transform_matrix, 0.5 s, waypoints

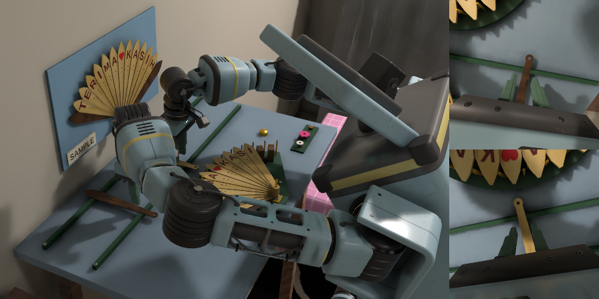R 645 -23 845, 0 0 -100, -1 100 0, 29. L 633 186 861, -1 -2 -100, 4 100 -2, 30. Base. Camera 45 1042 1700, 33 -75 -57, -91 -42 3
right matrix: -1.000 -0.011 0.000 0.645 -0.011 1.000 -0.004 -0.023 0.000 -0.004 -1.000 0.845; gripper: 0.029
left matrix: -0.999 0.040 -0.011 0.633 0.040 0.999 -0.017 0.186 0.010 -0.018 -1.000 0.861; gripper: 0.030
base: 0.000 0.000 0.000

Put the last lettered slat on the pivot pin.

right matrix: -1.000 -0.011 -0.001 0.645 -0.011 1.000 -0.004 -0.023 0.001 -0.004 -1.000 0.844
left matrix: -1.000 -0.003 -0.002 0.645 -0.003 1.000 -0.016 0.190 0.002 -0.016 -1.000 0.844
